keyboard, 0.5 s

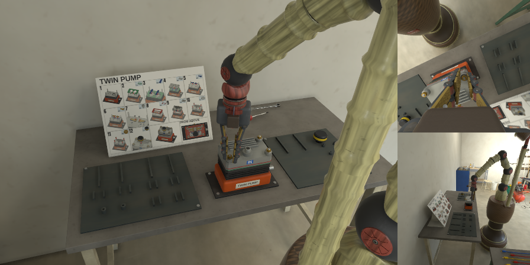R 99 611 736, 0 100 0, -99 0 12, 17. Base. Camera 1582, 0 59 81, 100 0 0

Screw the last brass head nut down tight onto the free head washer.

> a1 f1 e5 x11
